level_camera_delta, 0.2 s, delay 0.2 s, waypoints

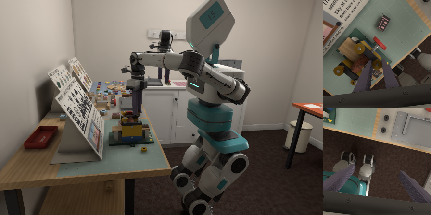R 22 245 1337, 0 100 0, -29 0 96, 128. L -105 357 1021, 0 100 0, 42 0 91, 26. Base. Camera 1327, 2 31 95, 100 -5 0

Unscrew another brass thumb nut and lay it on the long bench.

R500500500 L500500500500441499474
